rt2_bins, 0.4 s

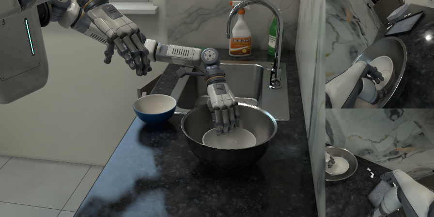R 440 53 372, 0 0 -100, 100 0 0, 96, tips 15 -12 123, 21 106 124, 4 106 125, -13 107 122, -28 104 102. L 533 335 76, 12 -12 -99, -70 69 -17, 19, tips 16 -28 124, 22 -63 125, 5 -62 125, -12 -62 121, -28 -64 109. Camera 1013 -584 694, -53 71 -46, 82 57 -6

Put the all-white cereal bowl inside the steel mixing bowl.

0 128 128 128 128 128 128 0 128 128 128 128 128 128 128 128 128 128 128 128 128 128 128 125 129 165 128 128 128 139 128 136 128 127 120 128 128 119 128 128 119 128 128 118 129
